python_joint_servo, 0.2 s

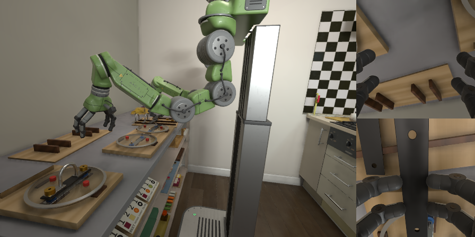R joints 12 -21 78 55 58 -145 -134, 471 -281 76, 0 -1 -100, -100 0 0, 24, tips 18 -21 130, 18 19 131, -18 20 130, -18 -20 131. L joints 26 -11 67 70 74 -145 -73, 518 336 151, 32 -13 -94, 39 92 0, 96, tips 18 56 146, 18 -56 146, -18 -55 147, -18 56 147. Torso joints 701. Base. Camera 71 898 344, 20 -96 -22, -98 -21 3
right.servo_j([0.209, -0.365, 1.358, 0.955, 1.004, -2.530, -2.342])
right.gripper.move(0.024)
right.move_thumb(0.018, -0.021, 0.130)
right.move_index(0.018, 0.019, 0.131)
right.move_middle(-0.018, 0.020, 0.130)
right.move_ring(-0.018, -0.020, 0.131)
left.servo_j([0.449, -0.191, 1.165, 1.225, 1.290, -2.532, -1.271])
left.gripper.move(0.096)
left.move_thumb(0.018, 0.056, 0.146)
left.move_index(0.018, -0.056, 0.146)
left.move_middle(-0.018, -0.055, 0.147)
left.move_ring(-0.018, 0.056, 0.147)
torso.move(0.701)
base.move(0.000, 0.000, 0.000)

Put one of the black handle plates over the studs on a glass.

right.servo_j([0.080, -0.393, 1.381, 0.961, 1.020, -2.542, -2.201])
right.gripper.move(0.009)
right.move_thumb(0.018, -0.015, 0.127)
right.move_index(0.018, 0.009, 0.126)
right.move_middle(-0.018, 0.010, 0.125)
right.move_ring(-0.018, -0.009, 0.126)
left.servo_j([0.450, -0.190, 1.155, 1.230, 1.284, -2.523, -1.279])
left.move_middle(-0.018, -0.056, 0.147)
left.move_ring(-0.018, 0.055, 0.147)
torso.move(0.703)
